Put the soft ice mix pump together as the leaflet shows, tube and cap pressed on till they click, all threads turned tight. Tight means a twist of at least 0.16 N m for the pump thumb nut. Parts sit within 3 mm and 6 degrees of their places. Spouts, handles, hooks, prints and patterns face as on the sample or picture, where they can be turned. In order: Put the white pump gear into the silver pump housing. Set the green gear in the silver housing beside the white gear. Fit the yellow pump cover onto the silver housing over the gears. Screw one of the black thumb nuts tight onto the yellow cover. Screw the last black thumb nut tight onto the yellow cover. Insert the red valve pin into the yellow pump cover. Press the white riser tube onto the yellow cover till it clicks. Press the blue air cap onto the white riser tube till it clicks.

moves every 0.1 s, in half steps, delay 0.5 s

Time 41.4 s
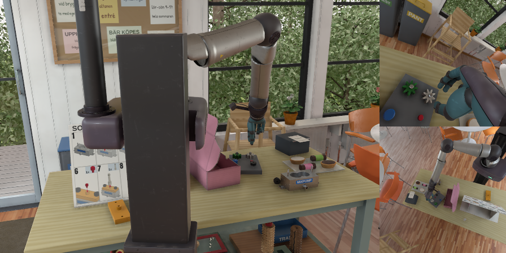C517 R565625600498600498516502599028t514525624i523569626m506569625r490540566l478539560e557508513

hold
R497500500t501499500i500499499
R493514501t501503500i500497500m500498500r500500499l501500499
R490528503t500502500i500498500r500501500l501500500
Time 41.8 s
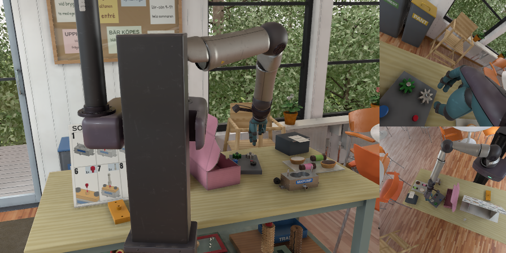C517 R567626601500600500508501600028t514525624i523569626m506569625r490540566l478539560e560513510

R485540504t500503500i500499500m500499500
R485542504t500499500r500500501
R488536504t500503500i500498500m500498500r500500499
R493530501t501507499i500496499m500496499r500500497l500500498
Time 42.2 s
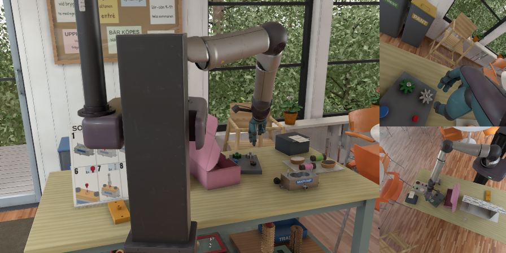C517 R567626601500600500508500600028t515525624i523568626m506569625r490540566l478539560e560513510

R496524498l501500497
R496522498t500498500i500502500m500501500r500500501l500500501
Rt499495501l500500502
R497506500l500500502
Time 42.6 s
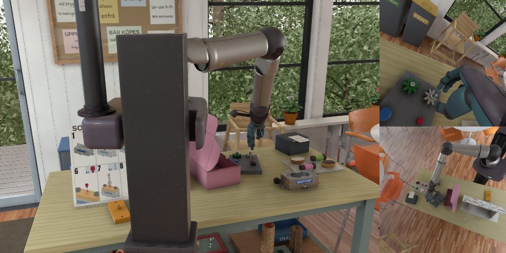C517 R565632602500600500508500600024t515528624i523566625m506567625r490540566l479539560e559517513

hold
hold
hold
hold
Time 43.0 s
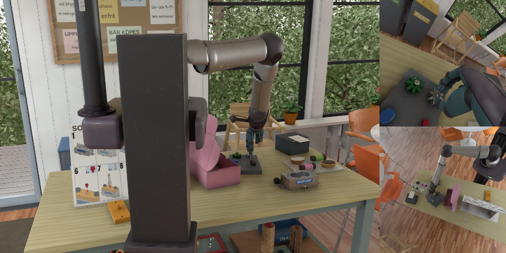C517 R564638602500600500508500600016t516533623i523563624m506564624r490540564l479539558e558521514

hold
hold
R496496498
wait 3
Rt500505500i500496500m500496500
hold
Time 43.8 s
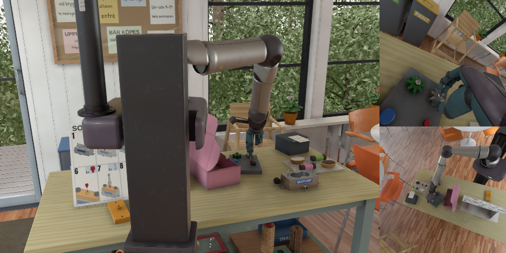C517 R564639602500600500508500600024t515528624i523566625m506566625r490540566l479539560e558522514

Rt500505500i500496500m500496500
Rt500504500i500496500m500496500
Rt500504500i500496500m500496500
Rt500504500i500496500m500496500
Rt500504500i500496500m500496500
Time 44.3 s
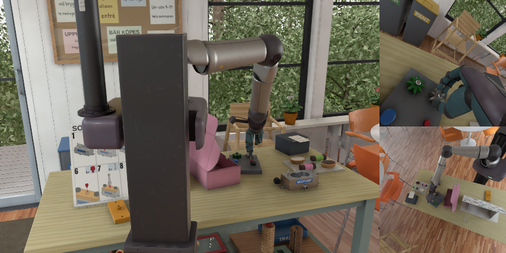C517 R564638602500600500508500600020t515530624i523565625m506564625r490540566l479539560e558522515

Rt500504500i500496500m500496500
Rt500499500i500496500m500496500
Rt500499500i500495500m500501500
Ri500495500
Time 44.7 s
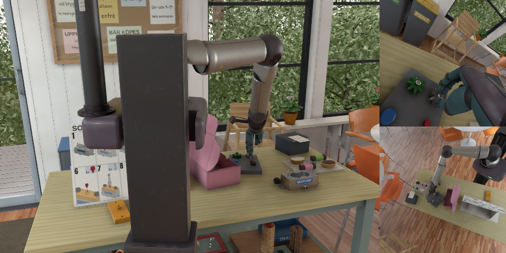C517 R564638602500600500508500600010t515535624i523560625m506559625r490540566l479539560e558522515

Rt500504499i500499499m500498499
Rt501511497i499497498m500494498r500500498l500501498
Rt501512496r500500497l501500497
Rt501509497
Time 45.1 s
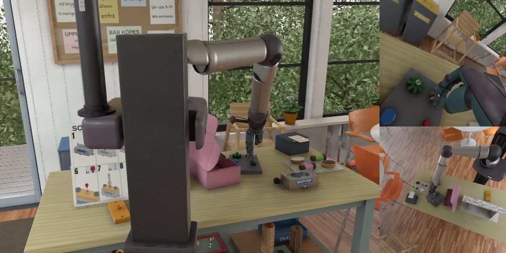C517 R564638602500600500508500600005t515536625i524556625m506557626r490540566l479539560e558521515

Rt500510497i499496499m500494498r500500497l501500497
Rt500511496i499495498m499493497r500500497
Rl500500498
Rr500500497l500500498
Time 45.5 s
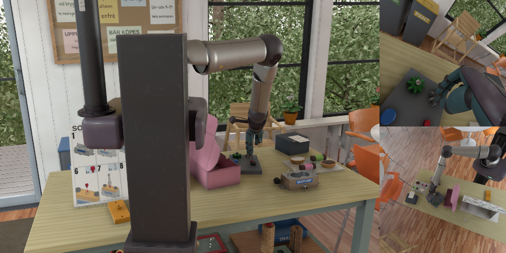C517 R564638602500600500508500600003t515537624i524553625m506556625r490540565l479539559e558522515

Rm500493497l500500498
R499494498
R499476498501500502500i499497499r500501498l500501498
R502454493501502504500
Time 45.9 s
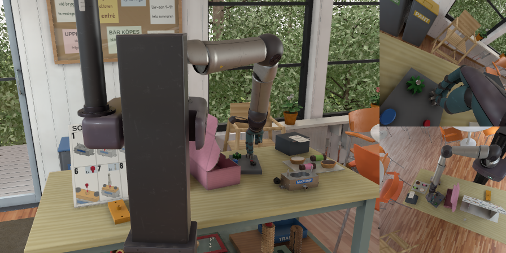C517 R564638602500600500508500600001t516538624i524553625m506556625r490540561l479539555e558522515

R511430476501506517500
R525414454502510529500r499501499l500501499
R540414428505514535500t500512496i499495498m500492496e555512357
R551420410507518535500t500514496m500491496l500501499
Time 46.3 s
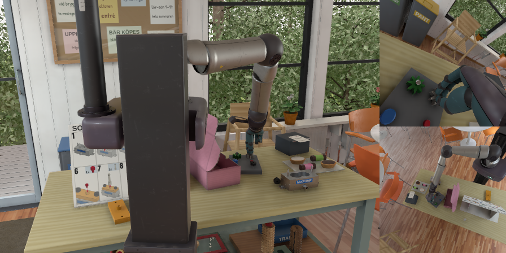C517 R564638602500600500508500600001t515538624i524552624m506556625r490540559l479539553e558521515

R554434398506522531500t501516494i498494497m499490495r500501499
R555444392506526526500i498495498
R554454391504528517500i498494498m499489495r500501499
R554460388503528510500r500501499
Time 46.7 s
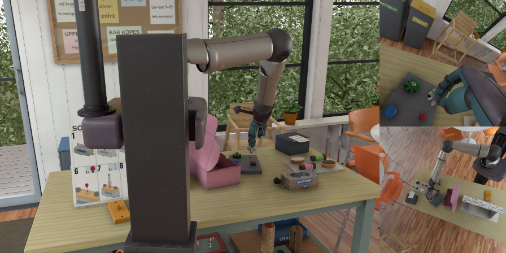C517 R566627598489599501512500599001t515538624i524553625m506556625r490541557l478541552e562518506

R553470386500526500500
R553480384495524491500
R551490385492518481500
R551500388487512474500
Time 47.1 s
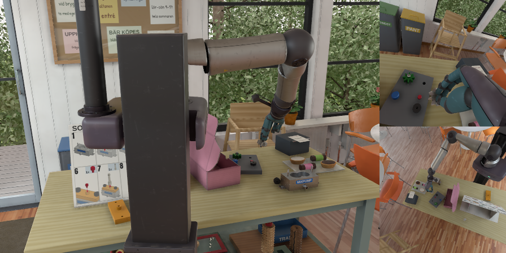C517 R575615580472596507525500597000t516539624i523553625m505556625r490542556l478541551e569518480

R546518394486504470500
R542534408485500468500t500515494m499489494
R527546435488498472500t499512496i499496498m499490495
R514548466488496479500t499510497i500497499m500491496
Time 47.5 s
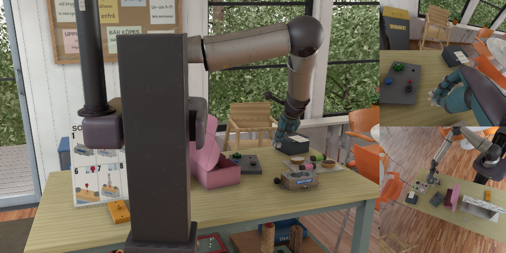C517 R585610561475596511540500591000t516539624i523552625m506556626r490543556l478541551e568510463

R503548488493498488500t499512496i499496498m500491495
R500540497t499512496i500497499
R499526498t499511496i499498499
Rm499492496
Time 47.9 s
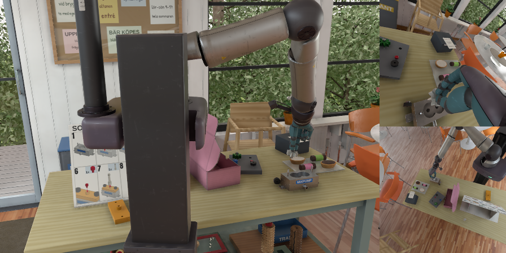C517 R594613545490599506543499590000t516539624i523552625m506556626r490543556l478541551e565501458

R497502500
hold
hold
hold
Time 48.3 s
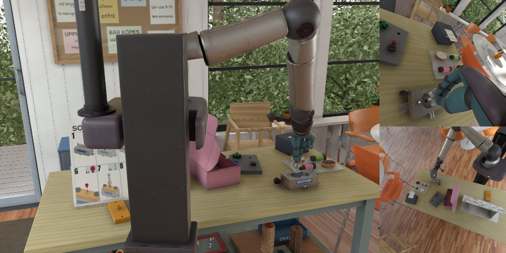C517 R596622540499600501542500591001t515538624i523552625m506555625r490543556l478541551e566500464

R499510498502498496500
R496522498504496492500
R496530498
R497530500501498494500
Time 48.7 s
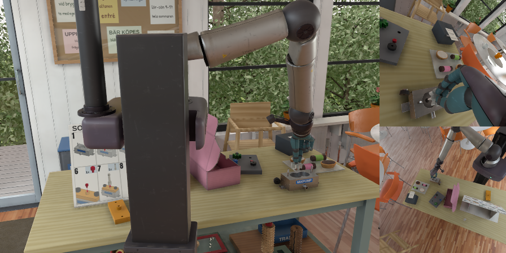C517 R596623540500600501542500591001t515538624i523553625m505555625r490543556l478541551e566501465

R498526501
R497522500
R497514500
hold
hold
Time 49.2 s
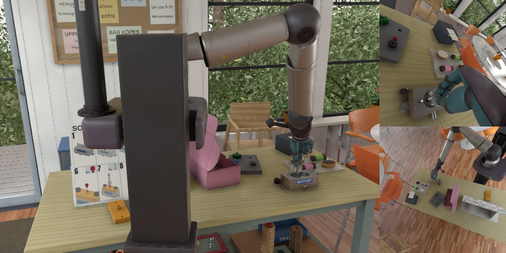C517 R596627540502600502541497591001t515538624i523553625m505555625r490543556l478541551e567504465

hold
hold
R497502500
R499508498
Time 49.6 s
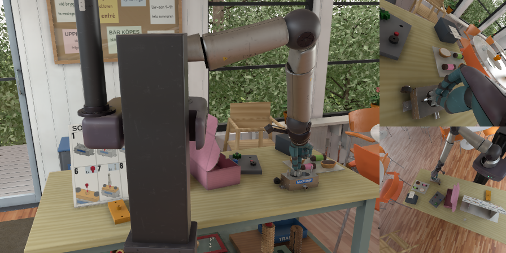C517 R596631540504600502541497591001t515538624i523553625m505555625r490543556l478541551e568506467

R499512498m500491495
R499512498
R497510500
R497510500
R497510500
R499510498
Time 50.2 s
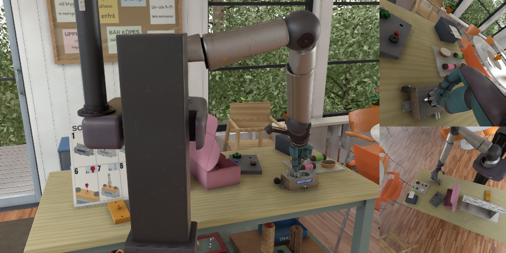C517 R596632540504600502541497591001t515538624i523553625m505555625r490543556l478541551e568507468

R497510500
R497510500
hold
R497498500
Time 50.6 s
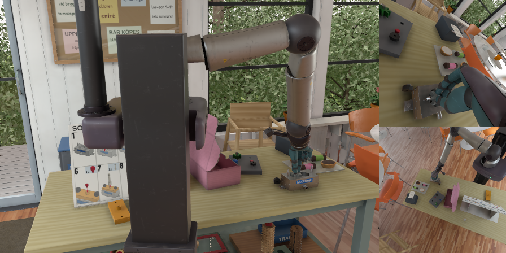C517 R596634540504600502541497591001t515538624i523553625m505555625r490543556l478541551e568509468

R499498498t498512496m500491495
hold
hold
Rm500490495
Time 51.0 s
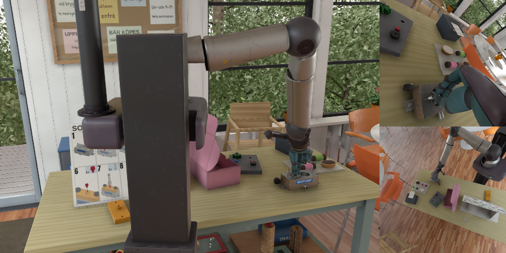C517 R596636540504600502541497591001t515538624i523552625m505555625r490543556l478541551e569511468

hold
hold
Rt499506498i500499500m500495498
Rt500499500i500501500m499500500
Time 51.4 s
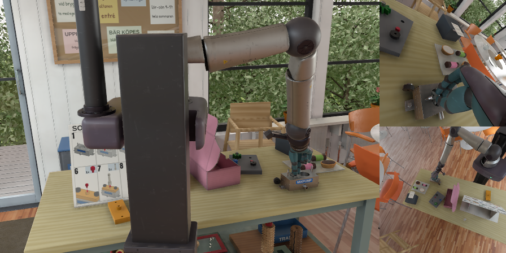C517 R596636540504600502541497591001t515538624i523552625m506555625r490543556l478541551e569511468

Rt500498500i500503500m499502500
R498500497t500496500i500505500m500504500
Rt500493500i501510501m500508500r500498502l500499501
Rt500493500i500511501m501508500r500499504l500499503
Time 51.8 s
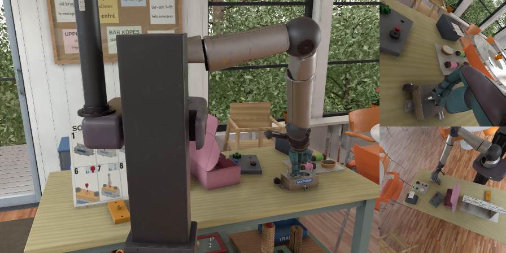C517 R596636540504600502541497591002t515538624i523553625m506556625r490543556l478541551e569511468

Rt500496500i500510501r500497505l501497504
Ri500503500m501501500r500499506l501499506
Ri500499500m500499500r500500504l500500504
Rr500500504l501500503
Rl500500502
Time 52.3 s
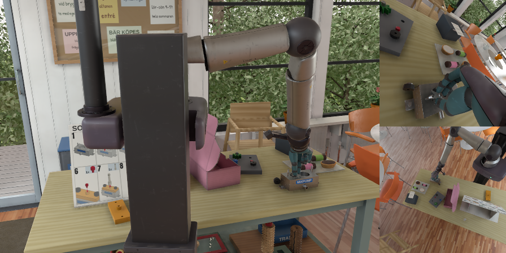C517 R596636540504600502541497591013t515532624i524559625m506562625r490542557l478541551e569511468

Rr500500502
Rr500500502l500500502
hold
R497494500
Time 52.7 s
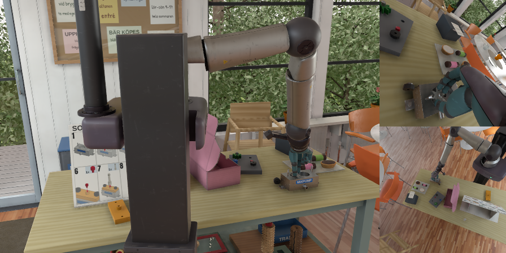C517 R596636540504600502541497591020t515530624i523564625m506564625r490541563l478539557e569511468

R497486500
R497480500
R499480498
R500484500
R500490500
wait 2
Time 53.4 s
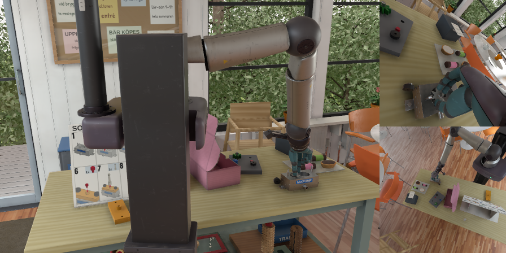C517 R596635540504600502541497591019t515530624i523564625m506564625r490540566l478539560e568510468

hold
hold
hold
R497500500
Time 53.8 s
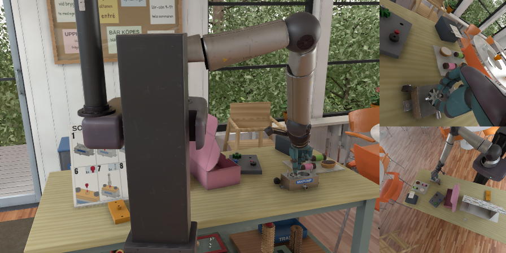C517 R596633540504600502541497591019t515530624i523564625m506564625r490540566l478539560e568508468

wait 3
R497474502502506503500t500498500i500503500m500502500
R493448508503514508500
R483418521506526513500
R469406538508532517500
R452412561511534520500
R438430580512534521500
R430454594513530520500
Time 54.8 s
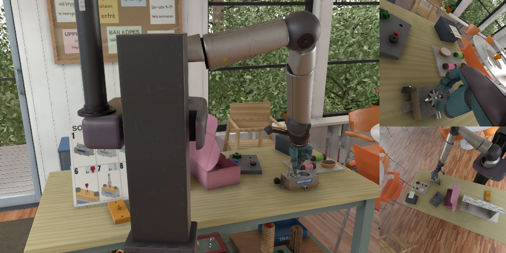C517 R596632540503600502541497591020t515529624i523564625m506564625r490540566l478539560e568507468

R423472602512526518500
R420490605510520515500
R418504606506512511500
R417518604
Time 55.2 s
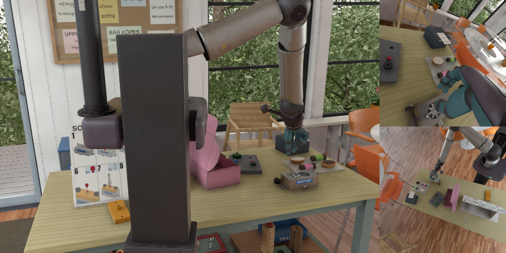C517 R590616548493599508559498581024t514528624i523566625m506566625r490540566l478539560e563492476

R420526605499498498500
R420536605493490491500
R421540604486482486500
R424544597483478478500
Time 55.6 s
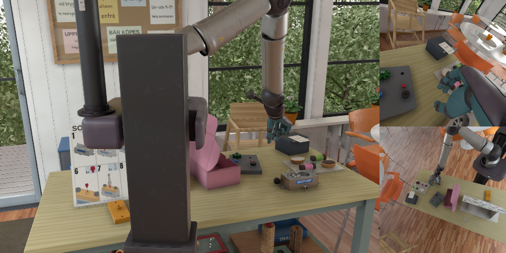C517 R578611564485598516570499572024t514528624i523567625m506566625r490540566l478539560e556484494

R430544586480476475500
R446536566484480477500
R462528546489484483500
R480516523494492489500
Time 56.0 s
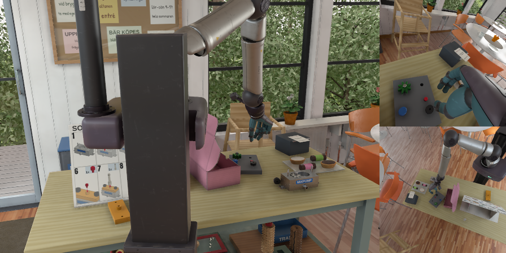C517 R563617585485598514569500573024t514528624i523567625m506566625r490540566l478539560e546486516

hold
hold
hold
hold
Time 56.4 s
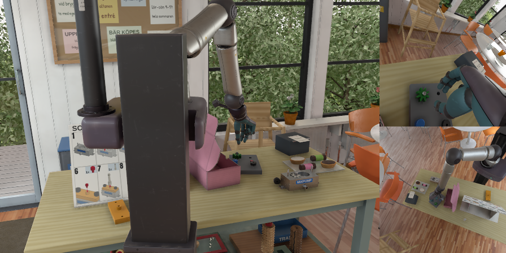C517 R552624599497600502559500581024t515528624i523567625m506566625r490540566l478539560e525492540

hold
hold
R500500497
R502500496
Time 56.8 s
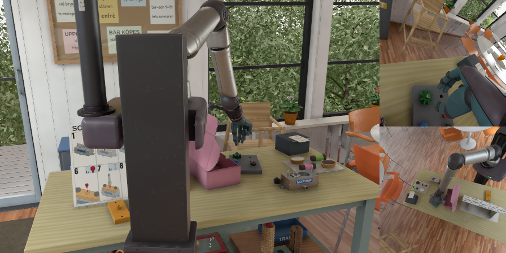C517 R550626601500600500557500582024t514528624i523567625m506566625r490540566l478539560e518494544

hold
R500498497
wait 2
R497514502
R494530505
R492542509
R492542509
R495538507500500500500
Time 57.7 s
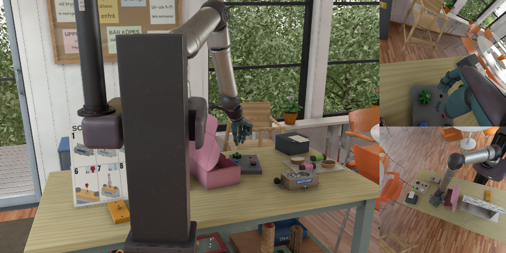C517 R551626601500600500557500582024t514528624i523567625m506566625r490540566l478539560e519494544

R497530502
R497524500
R497522500
R499514498
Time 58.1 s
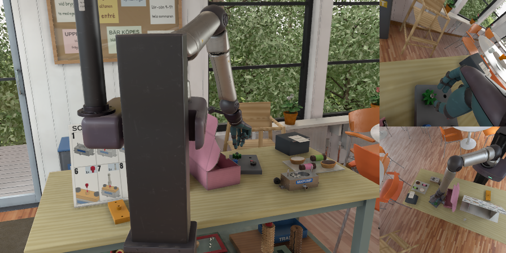C517 R550631602500600500557500582024t514528624i523567625m506566625r490540566l478539560e518498546

hold
hold
hold
Rt500506500i500495500m500495500
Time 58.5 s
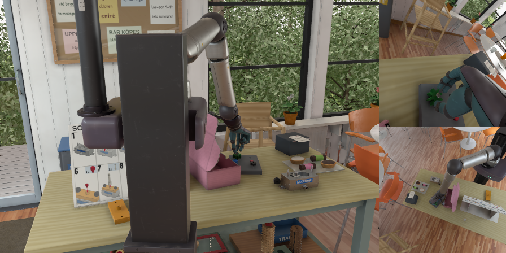C517 R549637603500600500557500582024t515528624i523567625m506566625r490540566l478539560e518504548

hold
Ri500495500m500495500
Rt500505500i500495500m500495500
Rt500504500i500495500m500495500
Rt500504500i500495500m500495500
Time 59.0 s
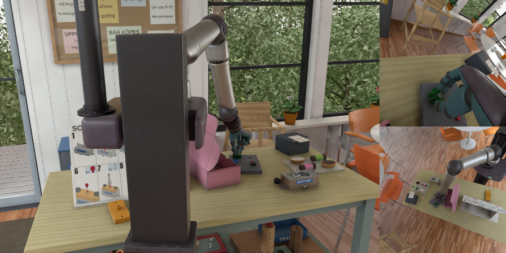C517 R549638603500600500557500582023t515528624i523566625m506566625r490540566l478539560e518505548

Rt500505500i500494500m500495500
Rt500503500i500494500m500495500
R499500498t501504499i500498499m500498499
Rt501510496i499496498m500496497r500500498l500500498
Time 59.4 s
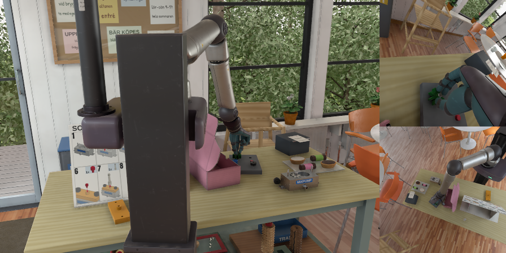C517 R549638603500600500557500582012t515534624i523561626m506560625r490540566l478539560e518505548

Rt502517493i498494497m499494496r500500497l501500497
Rt502518493i498493497m499493496
Ri498491496m499492496r500500497l501501497
Rr500500497
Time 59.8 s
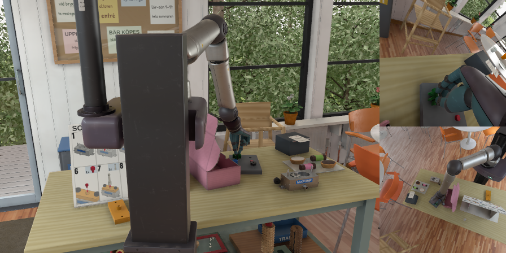C517 R549638603500600500557500582004t515536625i524555626m506555626r490540566l478539560e518505548

Rl501500498
Rr500500497l500500498
hold
Rr500500497l500500498
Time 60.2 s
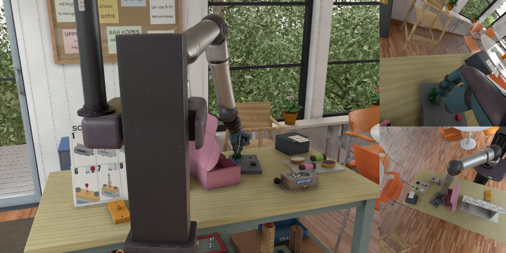C517 R549639603500600500557500582001t515539624i524556626m505555625r490540564l479539557e518505549

R500494497
R502474499501500502500r500501498l500501498
R509448498502500503500
R530424496507502509500
R559408494511502517500r499501499l500501499
R585404488515500522500
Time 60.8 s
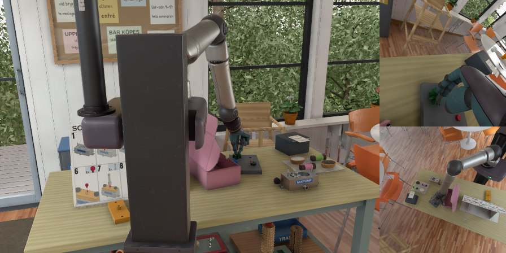C517 R549639603500600500557500582001t515539624i524555625m505555625r490540559l479540553e518506549

R601406486516496523500
R612412480516492523500r500501499
R615418475516486523500
R618426459515480522500
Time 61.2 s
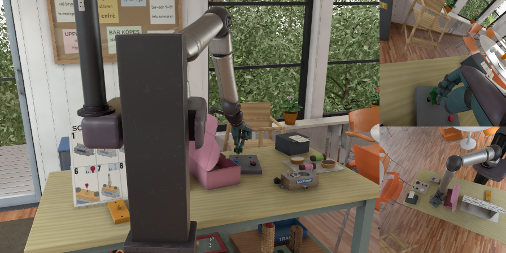C517 R551630603497600502557500582001t515539624i524555625m505555625r490541557l478541552e521500545

R615438442513476520500
R606454418511472517500
R590474401508470514500e551576365
R569494384506470508500e533560387
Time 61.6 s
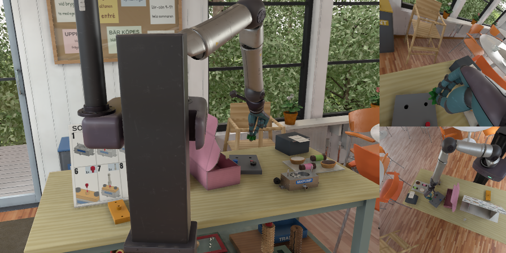C517 R568614601483598510555501584001t515539624i524555625m505555625r490542556l478542551e545493523

R551510378503470500500e520548400
R537524373499472493500
R530532374497474487500
R526538375494480479500
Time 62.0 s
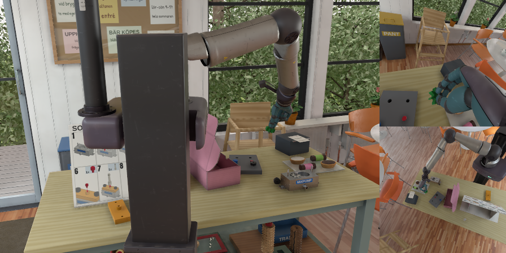C517 R587605591470595513542501591001t515539624i524555625m505555625r490542556l478542551e564504494

R525546378493484472500
R526556388493490465500
R525566403493494462500
R516570434494498467500
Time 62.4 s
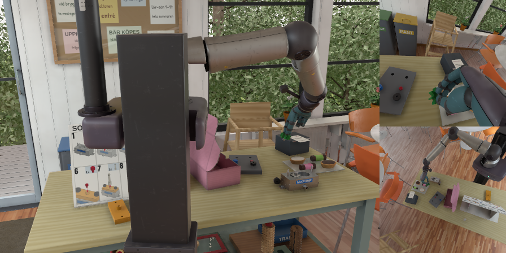C517 R596607570469595508525500597001t515539624i524555625m505554625r490542556l478542551e569513475

R507566461494498474500
R502556483498500484500
R499546496
R499528498
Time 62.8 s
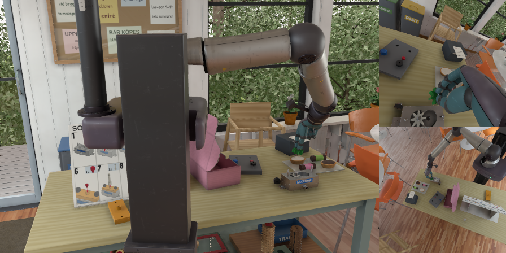C517 R602616549485599503516500599001t515539624i524555625m505554625r490542556l478542551e568514461

hold
hold
hold
hold
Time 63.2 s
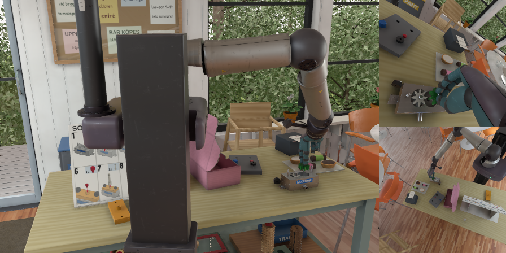C517 R605627542500600500515500599001t515539624i524555625m505554625r490542556l478542551e568518457

hold
R498498501
hold
Rt501516494i498491497r500501500
R497498500
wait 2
R497500500
R497504500
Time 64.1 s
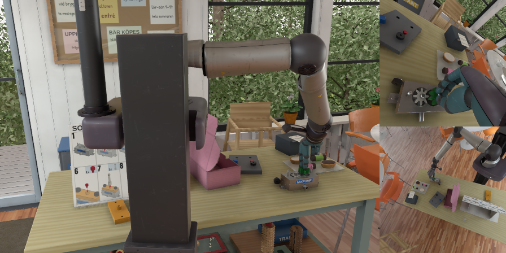C517 R605630542500600500516500599001t515539624i524555625m505554625r490542556l478542551e569521457

R497510500
R497512500
R497512500
R499510498
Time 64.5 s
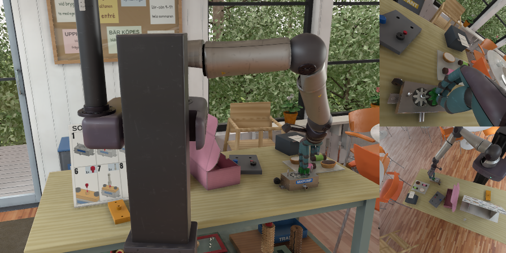C517 R605630542500600500516500599000t514539624i524555625m505555625r490543556l478542551e569521457

R499510498
R500510500
R497510500
R497512500
